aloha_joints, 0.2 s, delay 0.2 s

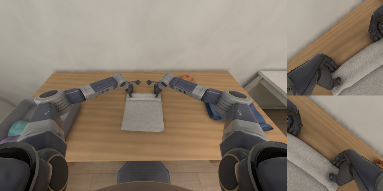R joints 28 71 -95 70 56 -56 50, 598 -101 821, -17 7 -98, 98 6 -17, 30, tips 15 24 124, 21 69 126, 4 69 125, -13 70 122, -28 72 109. L joints 28 72 -96 70 57 -55 51, 598 99 822, -17 -8 -98, -98 6 17, 29, tips 15 -26 124, 21 -70 125, 4 -70 125, -12 -68 122, -27 -70 109. Torso joints 569. Base. Head 0 52. Camera 109 0 1424, 62 0 -79, 0 -100 0
[0.481, 1.257, -1.678, 1.222, 0.998, -0.969, 0.884, 0.30, 0.015, -0.026, 0.124, 0.021, -0.070, 0.125, 0.004, -0.070, 0.125, -0.012, -0.068, 0.122, -0.027, -0.070, 0.109, 0.483, 1.245, -1.661, 1.221, 0.983, -0.984, 0.869, 0.31, 0.015, 0.024, 0.124, 0.021, 0.069, 0.126, 0.004, 0.069, 0.125, -0.013, 0.070, 0.122, -0.028, 0.072, 0.109, 0.569, 0.000, 0.000, 0.000, -0.002, 0.902]

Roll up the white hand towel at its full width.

[0.472, 1.252, -1.675, 1.200, 1.013, -0.970, 0.865, 0.30, 0.015, -0.025, 0.124, 0.021, -0.068, 0.125, 0.004, -0.069, 0.125, -0.012, -0.070, 0.122, -0.027, -0.072, 0.109, 0.479, 1.240, -1.659, 1.208, 0.994, -0.981, 0.855, 0.31, 0.015, 0.024, 0.124, 0.021, 0.069, 0.126, 0.004, 0.070, 0.125, -0.013, 0.069, 0.122, -0.028, 0.072, 0.109, 0.569, 0.000, 0.000, 0.000, 0.000, 0.902]
